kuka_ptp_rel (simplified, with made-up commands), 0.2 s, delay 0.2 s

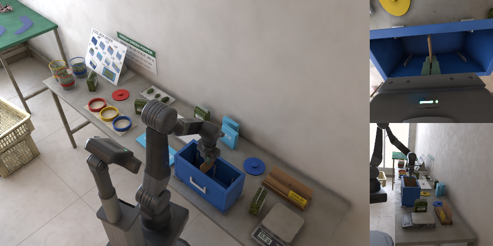R joints 10 18 110 0 53 6, 383 -125 1004, 0 0 -100, -28 -96 0, 2. Torso joints 481. Base. Camera -535 -455 2261, 63 31 -71, 44 -90 0

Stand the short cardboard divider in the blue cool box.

PTP_REL {A1 -0.01, A2 1.49, A3 0.93, A4 0.00, A5 -2.42, A6 0.00}
GRIP(0.5)
